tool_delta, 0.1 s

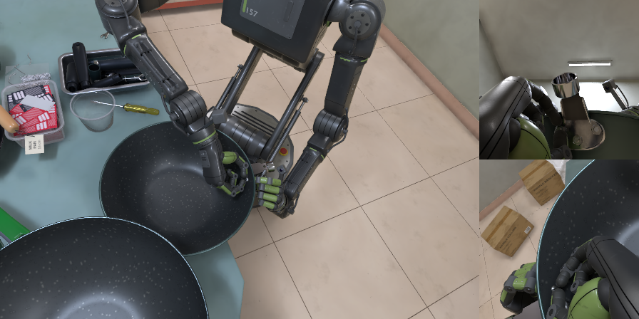R 123 667 369, 86 52 1, -21 38 -90, 0, tips 17 37 106, 19 55 107, 7 43 69, -10 41 62, -21 40 56. L 126 665 368, -91 -42 -2, -40 86 32, 0, tips 18 -36 107, 19 -58 108, 7 -45 62, -10 -43 56, -22 -42 51. Camera 750, 13 83 54, 99 -16 0

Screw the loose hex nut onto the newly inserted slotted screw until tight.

R500500500500500500505t500496500i500505501m499501505r500499503l500500501 L500500500500500500505t500503500i499497500m500500501r500500500l501501501
